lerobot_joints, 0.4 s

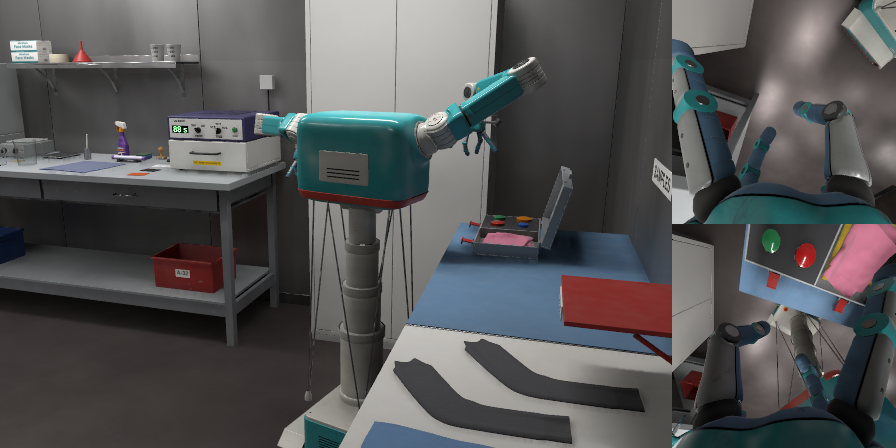R joints 129 80 -112 127 -60 75 72, 339 -267 309, 0 0 -100, -98 21 1, 44, tips 0 -29 123, 96 0 109, 0 28 123, -96 0 109. L joints 51 80 -57 70 -88 81 -98, 460 589 123, 0 1 -100, -15 -99 -1, 32, tips 0 23 123, 97 0 108, 0 -23 123, -97 0 108. Torso joints 504. Base. Camera -1854 -1082 628, 81 52 -25, 54 -84 -1
{"right_j1.pos": 129.0, "right_j2.pos": 79.9, "right_j3.pos": -112.3, "right_j4.pos": 126.7, "right_j5.pos": -60.2, "right_j6.pos": 75.2, "right_j7.pos": 71.6, "right_grip.pos": 35, "right_thumb_x.pos": 0.0, "right_thumb_y.pos": -29.0, "right_thumb_z.pos": 123.5, "right_index_x.pos": 96.1, "right_index_y.pos": 0.0, "right_index_z.pos": 108.6, "right_middle_x.pos": 0.0, "right_middle_y.pos": 28.5, "right_middle_z.pos": 123.0, "right_ring_x.pos": -96.1, "right_ring_y.pos": 0.0, "right_ring_z.pos": 108.6, "left_j1.pos": 51.5, "left_j2.pos": 80.2, "left_j3.pos": -57.4, "left_j4.pos": 70.1, "left_j5.pos": -87.6, "left_j6.pos": 80.8, "left_j7.pos": -97.7, "left_grip.pos": 25, "left_thumb_x.pos": 0.0, "left_thumb_y.pos": 22.9, "left_thumb_z.pos": 122.6, "left_index_x.pos": 96.6, "left_index_y.pos": 0.0, "left_index_z.pos": 108.3, "left_middle_x.pos": 0.0, "left_middle_y.pos": -22.6, "left_middle_z.pos": 123.1, "left_ring_x.pos": -96.6, "left_ring_y.pos": 0.0, "left_ring_z.pos": 108.2, "t1.pos": 504.1, "forward.pos": 0.0, "left.pos": 0.0, "turn_left.pos": 0.0}

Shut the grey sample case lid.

{"right_j1.pos": 129.0, "right_j2.pos": 80.0, "right_j3.pos": -112.3, "right_j4.pos": 126.8, "right_j5.pos": -60.2, "right_j6.pos": 75.3, "right_j7.pos": 71.6, "right_grip.pos": 35, "right_thumb_x.pos": 0.0, "right_thumb_y.pos": -29.1, "right_thumb_z.pos": 123.5, "right_index_x.pos": 96.2, "right_index_y.pos": 0.0, "right_index_z.pos": 108.5, "right_middle_x.pos": 0.0, "right_middle_y.pos": 28.6, "right_middle_z.pos": 123.0, "right_ring_x.pos": -95.2, "right_ring_y.pos": 0.0, "right_ring_z.pos": 108.7, "left_j1.pos": 51.6, "left_j2.pos": 80.2, "left_j3.pos": -57.4, "left_j4.pos": 70.2, "left_j5.pos": -87.7, "left_j6.pos": 80.9, "left_j7.pos": -97.5, "left_grip.pos": 26, "left_thumb_x.pos": 0.0, "left_thumb_y.pos": 23.0, "left_thumb_z.pos": 123.2, "left_index_x.pos": 95.8, "left_index_y.pos": 0.0, "left_index_z.pos": 108.8, "left_middle_x.pos": 0.0, "left_middle_y.pos": -23.2, "left_middle_z.pos": 123.3, "left_ring_x.pos": -96.2, "left_ring_y.pos": 0.0, "left_ring_z.pos": 108.6, "t1.pos": 504.1, "forward.pos": -0.5, "left.pos": 9.9, "turn_left.pos": -13.6}
